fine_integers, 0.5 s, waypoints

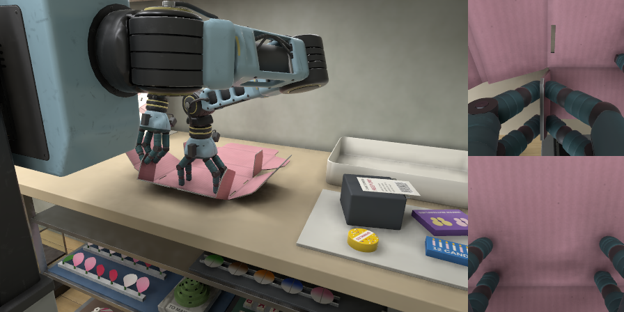R 410 -69 865, 0 0 -100, -2 -100 0, 95, tips 18 -55 130, 19 56 131, -19 55 131, -19 -54 131. L 377 78 922, -29 1 -96, -3 -100 -1, 0, tips 19 4 130, 19 -8 131, -19 -7 131, -19 5 131. Base. Camera -280 -493 1223, 85 40 -33, 43 -90 1
40990,-6881,86537,-31407,243,-13,9489,1850,-5526,13041,1857,5583,13075,-1857,5543,13069,-1857,-5448,13071,37682,7790,92218,-30984,404,4585,0,1872,412,12993,1857,-804,13078,-1857,-706,13054,-1857,538,13059,0,0,0

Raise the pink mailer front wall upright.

40981,-6940,85638,-31381,227,-28,9228,1850,-5483,13159,1857,5365,13177,-1857,5467,13130,-1857,-5602,13136,38540,7625,92068,-30720,338,6304,0,1877,-1992,11483,1857,2910,10249,-1857,2756,10333,-1857,-2957,10360,4,-12,-2
